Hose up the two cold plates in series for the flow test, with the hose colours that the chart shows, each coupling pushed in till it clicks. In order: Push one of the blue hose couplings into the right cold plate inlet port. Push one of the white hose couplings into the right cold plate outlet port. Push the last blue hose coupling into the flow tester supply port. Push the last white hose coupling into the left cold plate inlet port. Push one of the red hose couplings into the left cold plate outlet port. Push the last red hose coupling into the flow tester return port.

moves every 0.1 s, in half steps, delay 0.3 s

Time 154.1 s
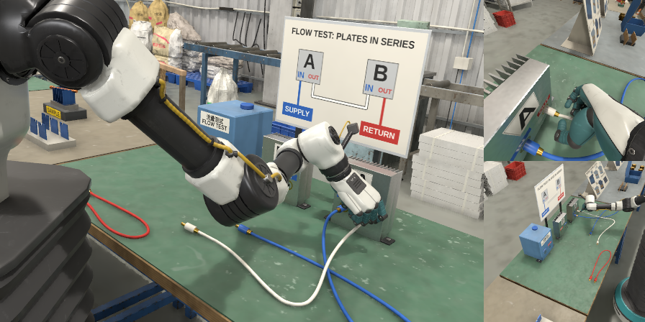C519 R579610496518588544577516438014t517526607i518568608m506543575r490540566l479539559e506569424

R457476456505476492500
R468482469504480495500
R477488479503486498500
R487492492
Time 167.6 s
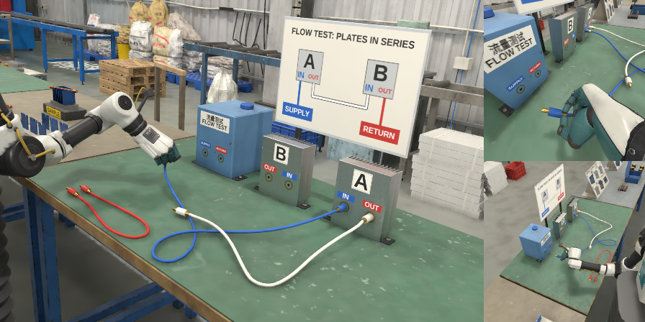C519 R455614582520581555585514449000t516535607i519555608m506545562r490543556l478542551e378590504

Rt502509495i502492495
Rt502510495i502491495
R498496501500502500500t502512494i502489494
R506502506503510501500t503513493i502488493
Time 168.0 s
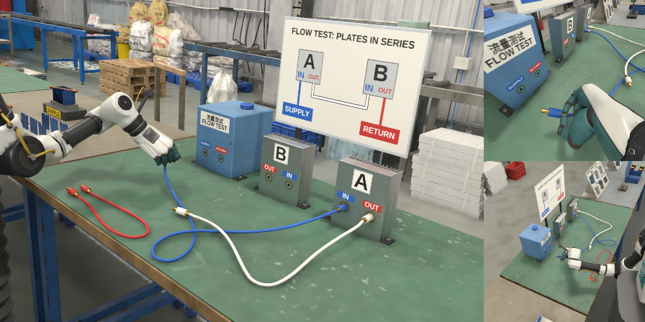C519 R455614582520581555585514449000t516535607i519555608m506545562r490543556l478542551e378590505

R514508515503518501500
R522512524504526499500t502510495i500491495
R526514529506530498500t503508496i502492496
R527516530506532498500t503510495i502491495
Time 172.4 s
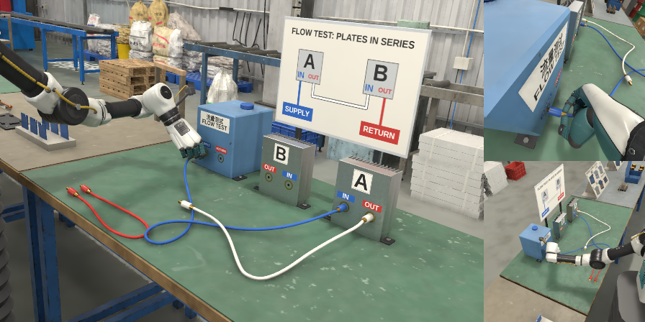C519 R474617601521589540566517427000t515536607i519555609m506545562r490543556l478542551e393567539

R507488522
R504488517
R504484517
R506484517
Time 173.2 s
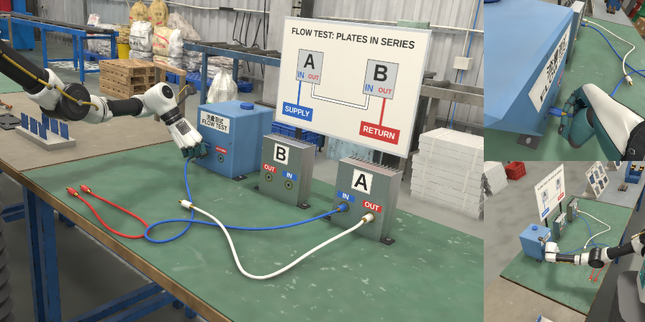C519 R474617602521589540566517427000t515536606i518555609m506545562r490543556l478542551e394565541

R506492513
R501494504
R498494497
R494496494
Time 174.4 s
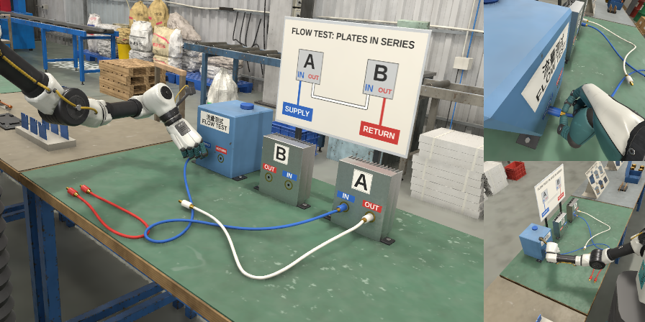C519 R474617601521589541567518428000t517536607i518555609m506545562r490543556l478542551e393568539

Rt501491500i499512499m500499506r500498506l501498507
Rt500489500i498512500m500500504
Rt500494500i499506501m500500506r500500502l500499503
Rt500498500m500500505r500500502
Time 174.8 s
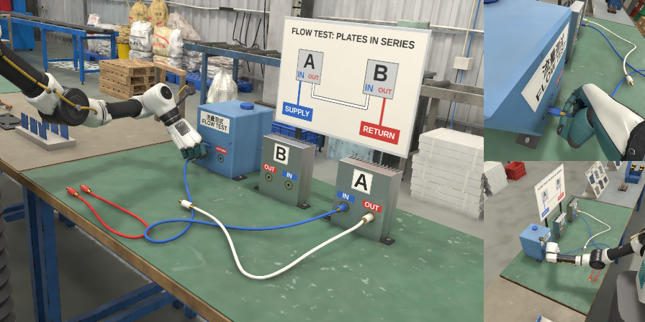C519 R474617601521589541567517428003t517534606i518559607m506544567r490540561l478540555e393568539

Rr500500502
Rr500500502
R497494499
R495484496499498498500
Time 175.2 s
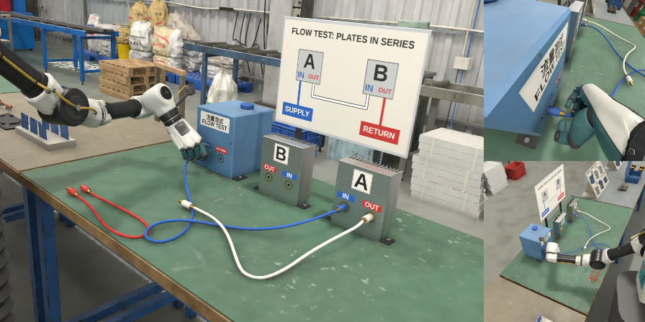C519 R474617601521589541567517428015t517526607i517568608m506544573r490540564l478539559e393568539

R489464490
R480454480499494496500
R470450472502488492500
R462456460502480492500
R457464456503472491500
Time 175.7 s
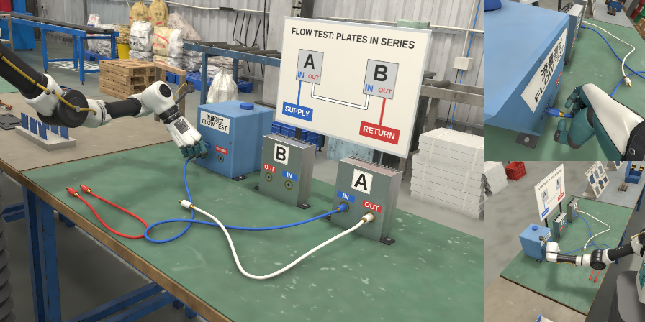C519 R473614600522589541568517428015t517526607i517568608m506544574r490540566l478539559e393569537

R457472452503466491500
R455476453503464491500
R456476455505466492500
R458478458505470492500
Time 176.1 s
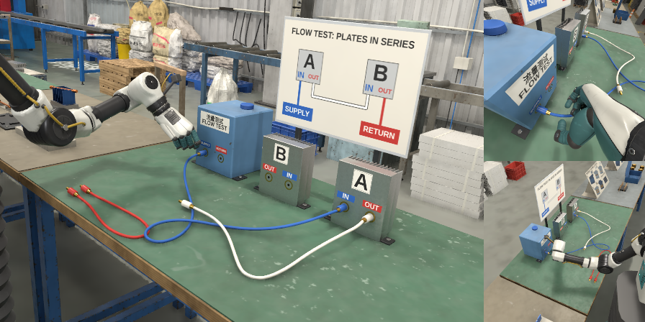C519 R467606593521587545577513438015t517526607i517568608m506544574r490540566l478539559e388580525

R464482464506474494500
R475486476504480495500
R486490485503488498500
R491494494
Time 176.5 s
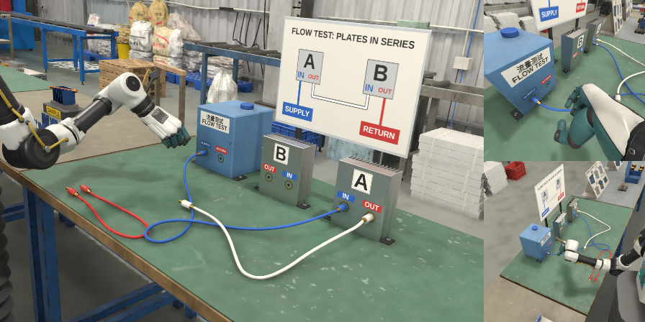C519 R458601584515584552591510459015t517526607i517568608m506544574r490540566l478539559e384588508

hold
hold
hold
B499498500
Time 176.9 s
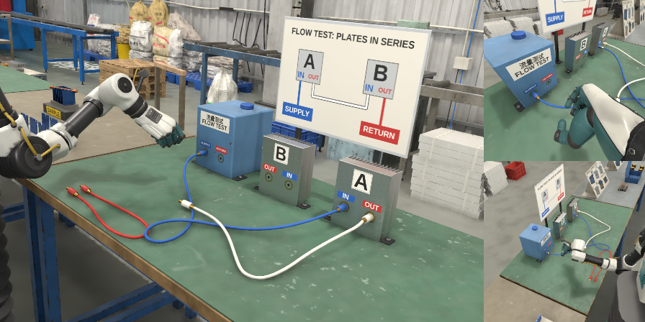C519 R454600580511583555594509468015t517526607i517568608m506544574r490540566l478539559e384589500

B498494500
B495487500
B493480501
B490474501
B488469501
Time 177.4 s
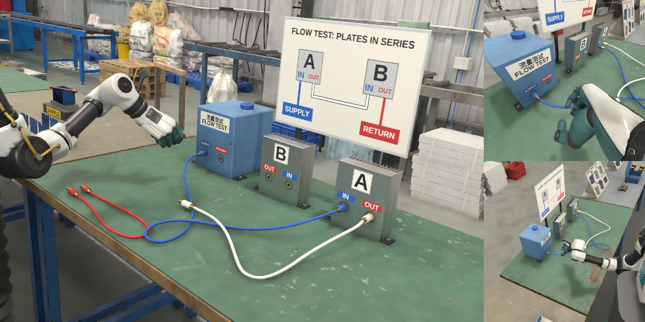C519 R454600580511583555594509468015t517526607i517568608m506544574r490540566l478539559e385589499

B486464501
R499496498 B485461501
B485459501
B485458502
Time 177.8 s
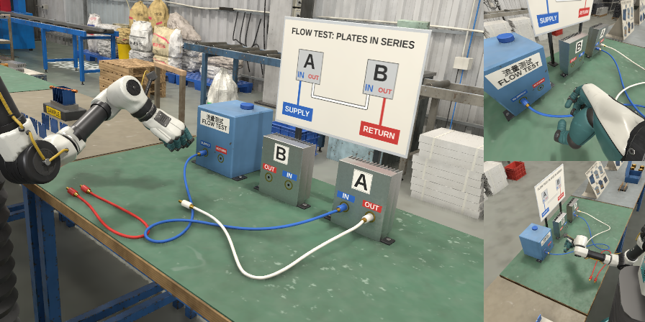C519 R463600572511583555594509468015t517526607i517568608m506544574r490540566l478539559e393589491

B484457502
B484459501
B485462501
B487466501
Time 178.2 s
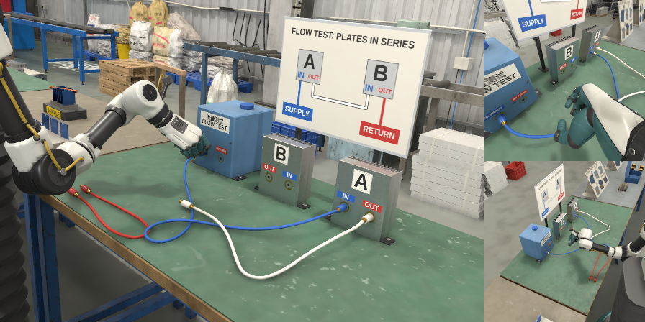C519 R476600560511583555594509468015t517526607i517568608m506544574r490540566l478539559e406589478

B489470501
B491475501
B493482501
B496489500
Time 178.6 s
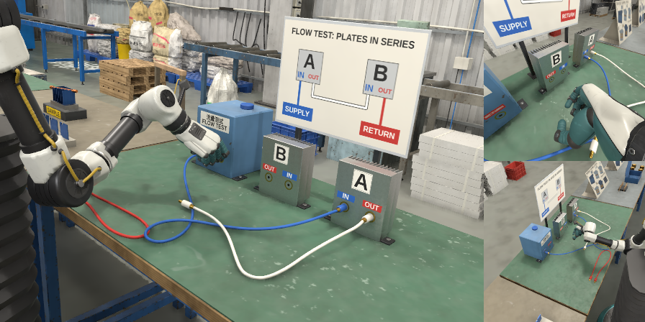C519 R488600548510583555595509469015t517526607i517568608m506544574r490540566l478539559e418589467

hold
hold
R497498502500498500500 B500500500
R497504492500490500500
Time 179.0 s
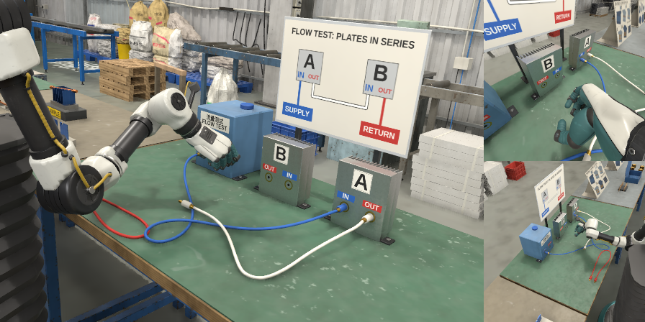C519 R494600542510583555595509469015t517526607i517568608m506544574r490540566l478539559e424589461

R497514478499480498500
R494520468499472496500
R488522467499466496500
R485524467501462497500
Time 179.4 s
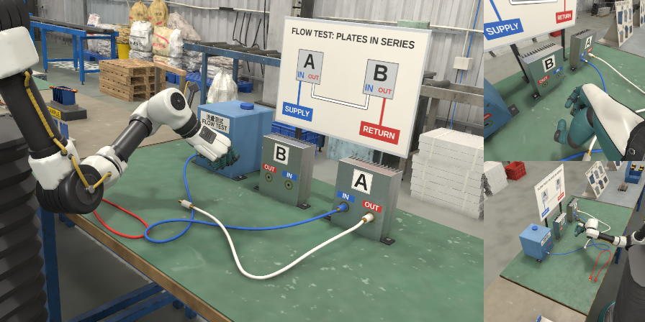C519 R493600542509583556595509472015t517526607i517568608m506544574r490540566l478539559e426589459

R485524467501460497500
R485526467501460497500
R487526468501462497500
R487526468501462497500
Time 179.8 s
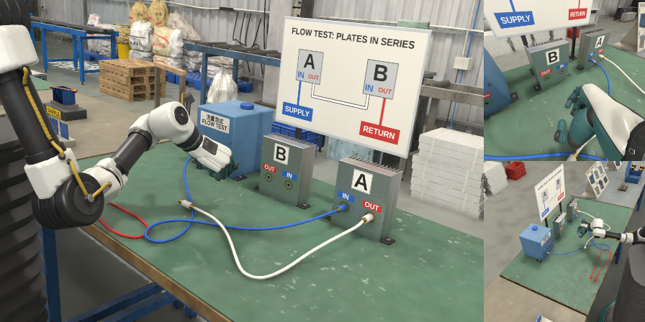C519 R492605535498583556600506494015t517526607i517568608m506544574r490540566l478539559e430588442

R487524468501462497500
R487524468502462496500
R489524469502462496500
R490524470501464497500
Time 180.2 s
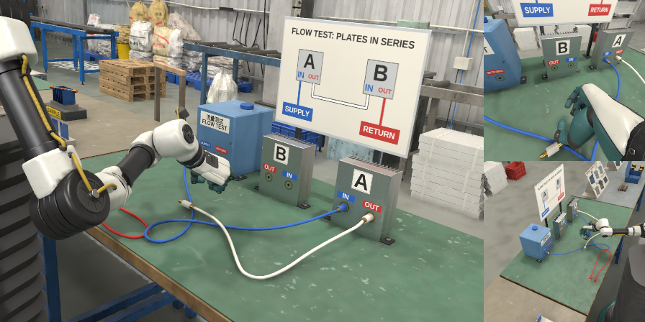C519 R489611528485583554598504522015t517526607i517568608m506544574r490540566l478539559e439579423

R490522473501466497500
R490516480502474499500
R493512485502482499500
hold
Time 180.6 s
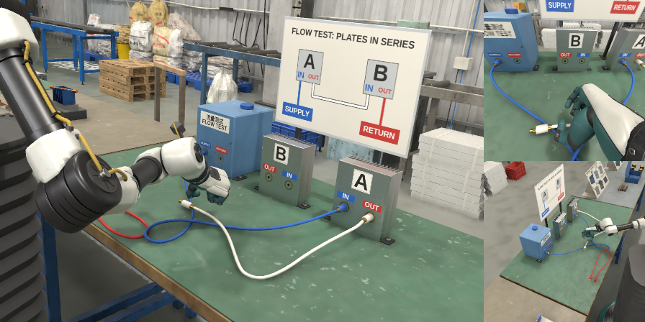C519 R486617521473583548588501547015t517526607i517568608m506544574r490540566l478539559e447568412

hold
hold
hold
hold
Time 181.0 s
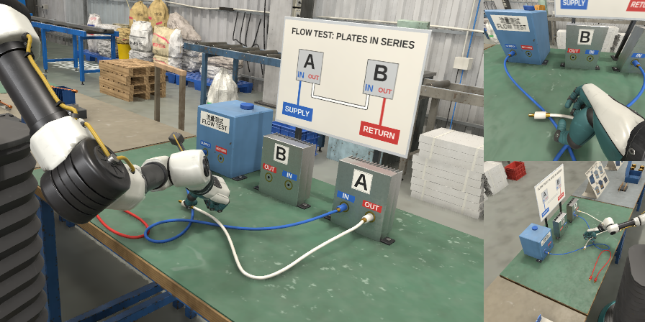C519 R484620518467583545581500559015t517526607i517568608m506544574r490540566l478539559e450562409

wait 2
R492504513496492498500
R484510523495486496500
R477514531494482494500
R475516531494482494500
R479516526495484496500
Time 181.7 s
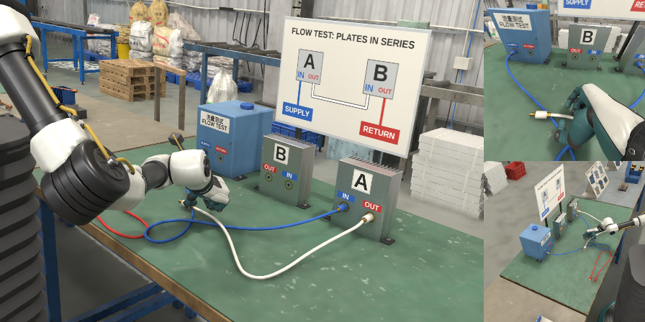C519 R484620519466584543579500562015t517526607i517568608m506544574r490540566l478539559e450563410

R483518518496490498500
R489520512
R493518507499498498500
R495510503
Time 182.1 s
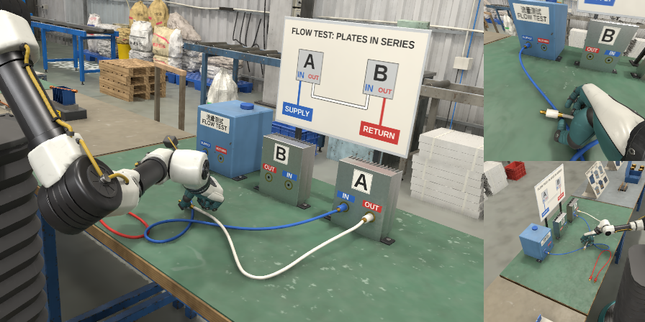C519 R479624524464586536571500570015t517526607i517568608m506544574r490540566l478539559e445572417

hold
hold
hold
hold
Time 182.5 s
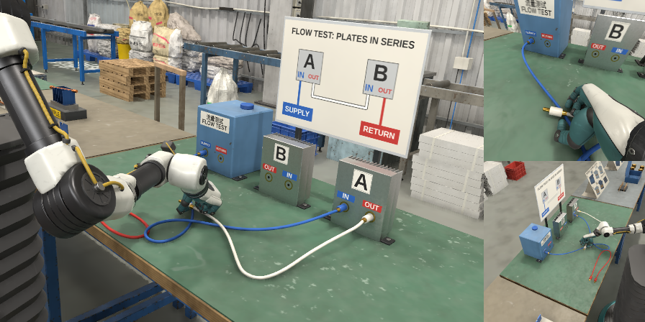C519 R478628526464587535570500572015t517526607i517568608m506544574r490540566l478539559e442576420

Rt500505500i501495500
hold
Ri501494500
Ri500494500
Ri500495500
Rt500497500i501494500
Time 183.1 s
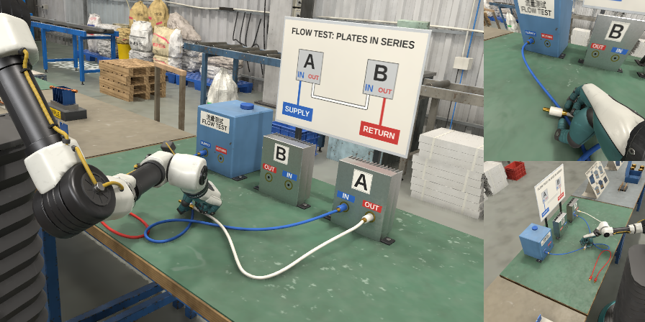C519 R478628526464587535570500572010t517529607i518565608m506544574r490540566l478539559e441576420

Ri501494500
Ri501494500
Rt500504499i500498498
Rt501510497i501495496m500500497r500500497l501500498
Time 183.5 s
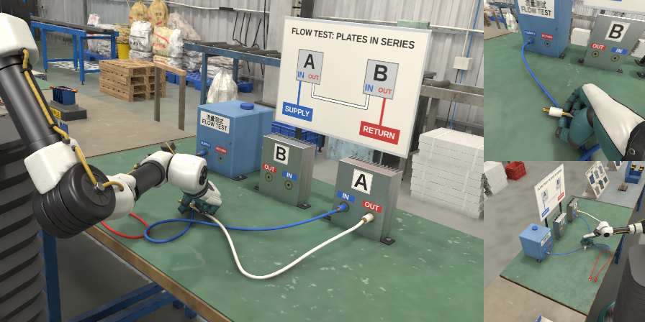C519 R478628526464587535570500572006t517531607i518559608m506544574r490540566l478539559e441576420

Rt501512496i501494495
Ri501493496m500500497r500500497l501501497
Rt501507497i501495498m500500497r500500497l501501497
Rm500500497
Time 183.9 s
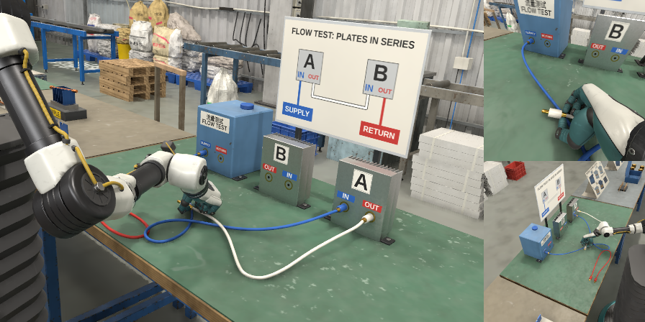C519 R478628526464587535570500572003t517531607i519555607m506544574r490540565l478539559e441576420

Ri501494497m500500497r500500497l500500498
Rt500507497i501493497m500500497r500500497l500500498
hold
Rt500508496m500500497r500501497l500501498
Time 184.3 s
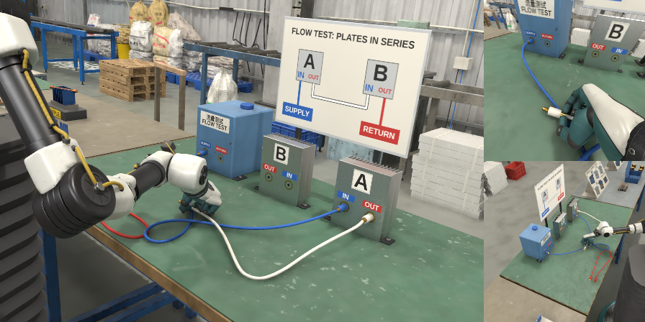C519 R478628526465587535570500572000t518534607i519554607m507544569r490540561l479540555e441576420

hold
R500484500500502500500t501509496i502492496m500500497l500501498
R503458501500504500500m500501498r500501499
R509442499501512502500t501509495i502491495m500501498l500501499
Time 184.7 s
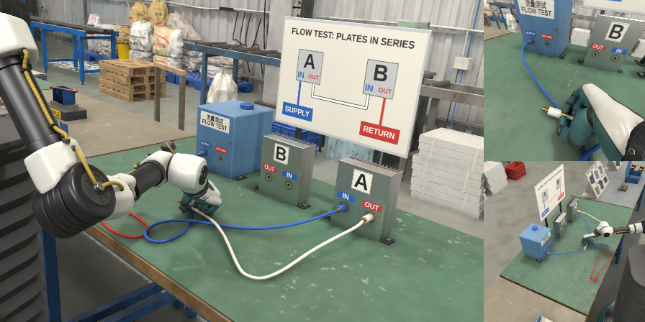C519 R478628526465587535570500572000t518534607i519554608m507544566r490540559l479540553e442576420

R517444494499524503500r500501499
R523456492501534504500t501509495r499501499
R526470493501538504500t501510495i498490494
R528480491501538504500t502512494i498489493r500501499
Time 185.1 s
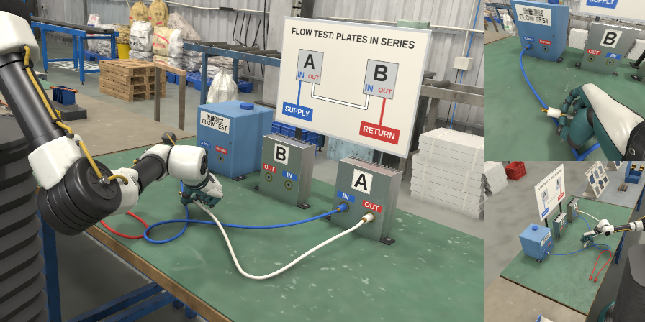C519 R479621525466587536573500569000t517534607i521554609m507545563r490542557l478541551e445572417

R528484491501538504500t502513493i498488492
R528486491501536504500t503513493
R528486491501538504500
R529486493501538504500
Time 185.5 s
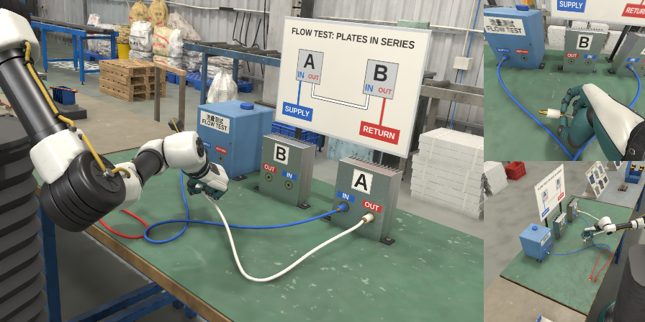C519 R485614524473585544588503548000t516534607i522554609m507545563r490542556l478542551e447569415

R528488496502538503500
R529494498502538503500
R532496498502538503500
R536498500502538503500
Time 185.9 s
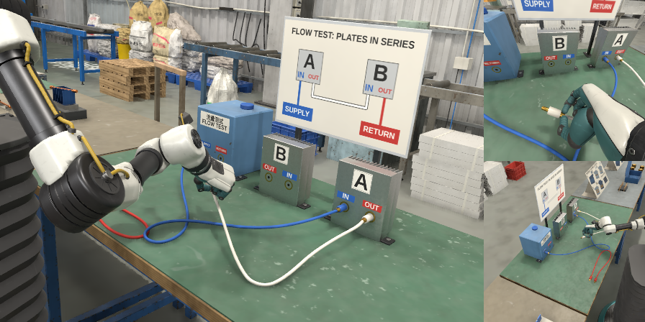C519 R492612522483584551597506523000t516535607i519554609m507545563r490543556l478542551e446571416

R538500504502536503500
R539504505501538504500
R539506505502538503500
R540508507502538503500
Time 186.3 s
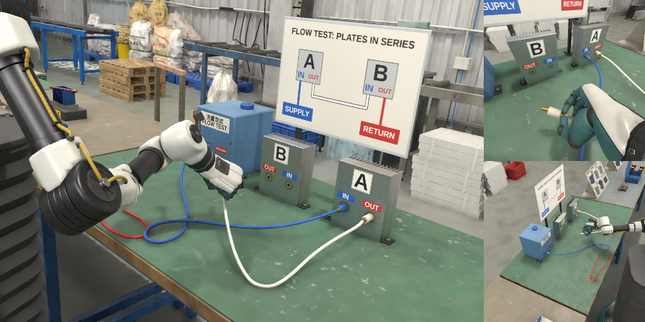C519 R499611521495583556600508496000t516535607i519554609m507545563r490543556l478542551e443576421

R540508507502538503500
R540508510504538502500
R543512515506538501500
R546518527506538501500
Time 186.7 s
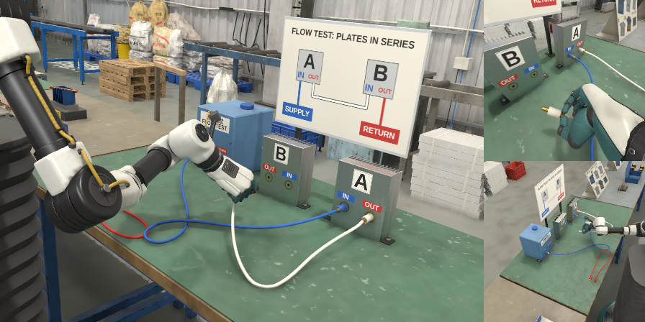C519 R509613522508582557595512470000t516535607i519554609m507545563r490543556l478542551e441581432

R549524539507536500500t502512493i502487490
R545524547507528500500
R541516545506520498500
R535506539503512498500
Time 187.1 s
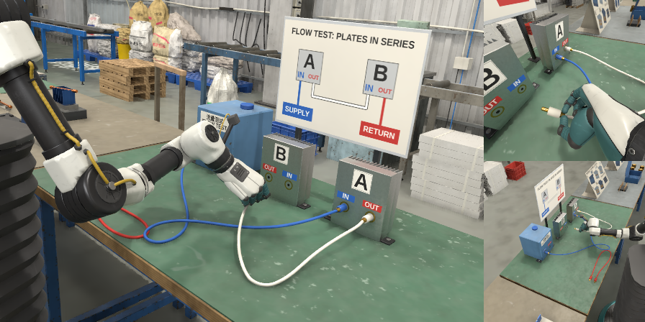C519 R519616525521580556583515446000t516535607i519554609m507545563r490543556l478542551e439584447

R528500532t502511495
R519496521
R507496510
hold
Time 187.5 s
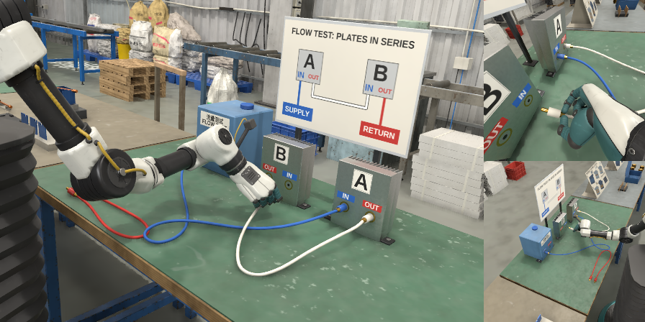C519 R528620535530578555574518435000t516535606i520554610m507545563r490543556l478542551e440582465

hold
hold
hold
hold
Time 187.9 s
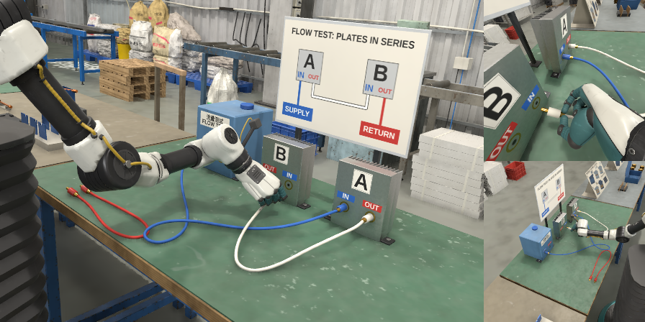C519 R531621538530578555574517435000t516535606i520554610m507545563r490543556l478542551e441580470

R498496497
R497494495
hold
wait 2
R508498502
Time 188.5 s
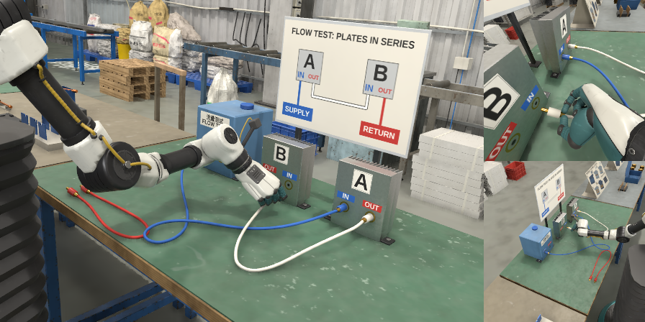C519 R531620537530578555574517435000t516535606i520554610m507545563r490543556l478542551e441580469

R518498505
R519496507t501510495i502486489
R513496508
R508496509
R505494508
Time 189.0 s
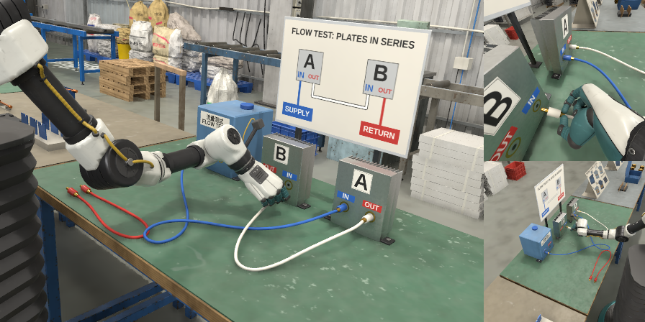C519 R534621538530578555574517435000t516535606i520554610m507545563r490543556l478542551e442579471

R504496507
R505498508
R504498509
R504496509
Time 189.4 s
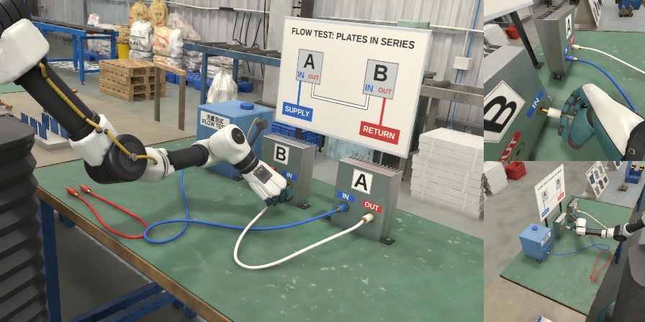C519 R535621539530578555574517435000t515535606i519554609m507545563r490543556l478542551e443577474

R500488507496500505500
R497480507489500509500
R496476505484500513500
R492480503484498513500
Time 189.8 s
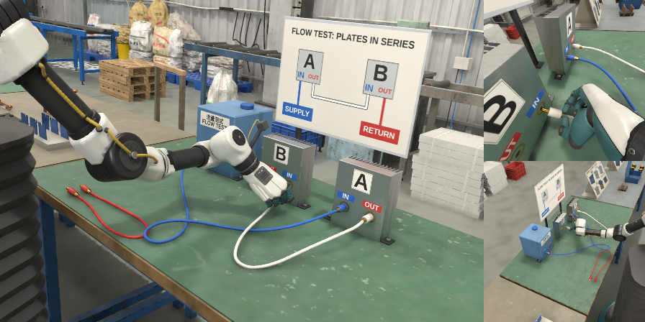C519 R536622539530578555574517435000t514535606i519555610m507545563r490543556l478542551e443577475

R495478503487498513500t502510496i503485488
R496478505489498512500
R499482506
R500490507497500502500
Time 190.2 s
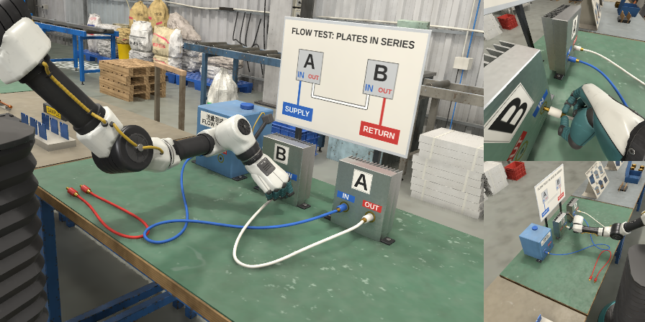C519 R535619540522586547573517434000t515535606i519554609m507545563r490543556l478542551e445574479

R500494507
hold
hold
R503490508
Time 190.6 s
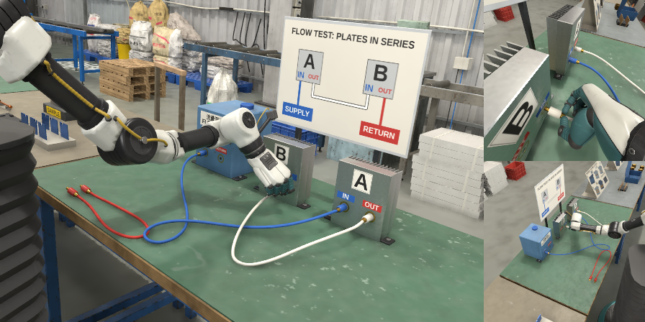C519 R535617540518589543572518433000t515534607i519553608m507545563r490543556l478542551e447571483

R505488511
R506486513t504514492i502488493
R503490512
R504490514
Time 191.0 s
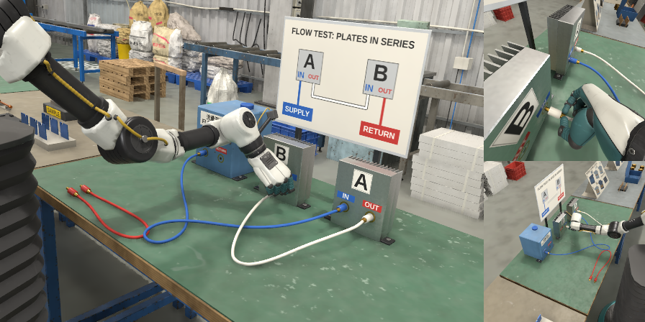C519 R535617541518589542572517433000t515534608i519553608m507545563r490543556l478542551e447570483

R508492516
R506494517
R505494518
R506494520
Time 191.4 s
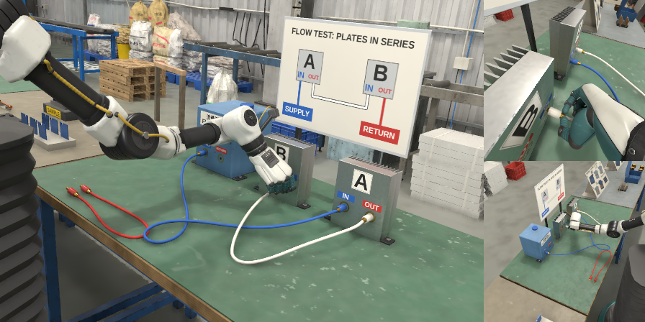C519 R536616541518589542572517433000t515534608i520553607m507545563r490543556l478542551e447568485

R506490520
R506490520
R504488517
R505490518
